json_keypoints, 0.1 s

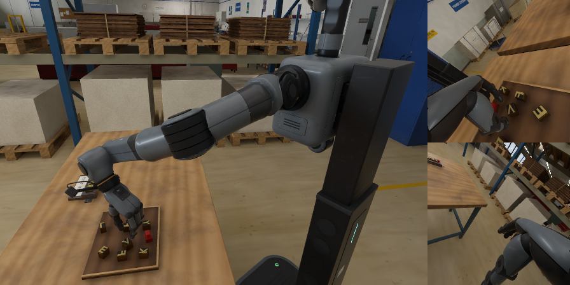R 431 -259 1064, 0 0 -100, 100 0 0, 96, tips 17 -13 122, 29 106 123, 6 107 125, -18 107 121. L 254 603 886, 1 -1 -100, 91 41 1, 19, tips 17 -22 123, 26 -70 125, 6 -44 75, -13 -40 67. Base. Camera -327 781 1445, 68 -60 -43, -65 -76 2
{"right": {"points": [431.5, -259.0, 1184.3, 373.4, -259.0, 1064.4, 489.4, -259.0, 1064.3], "thumb": [16.8, -12.7, 121.9], "index": [29.1, 106.0, 123.5], "middle": [5.6, 107.0, 124.6], "ring": [-18.0, 106.8, 121.1]}, "left": {"points": [253.1, 604.2, 1005.5, 272.0, 611.3, 885.7, 236.7, 595.2, 885.4], "thumb": [17.0, -21.9, 123.4], "index": [25.7, -70.5, 125.0], "middle": [5.6, -43.9, 74.9], "ring": [-13.1, -40.5, 66.7]}, "base": [0.0, 0.0, 0.000]}

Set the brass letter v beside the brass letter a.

{"right": {"points": [431.5, -259.2, 1184.3, 373.4, -259.1, 1064.3, 489.4, -259.2, 1064.3]}, "left": {"points": [252.2, 605.4, 1004.6, 271.0, 612.5, 884.7, 235.8, 596.4, 884.5], "thumb": [17.1, -22.0, 123.5], "index": [25.2, -70.3, 125.0], "middle": [5.6, -43.9, 75.0], "ring": [-13.1, -40.5, 66.8]}}
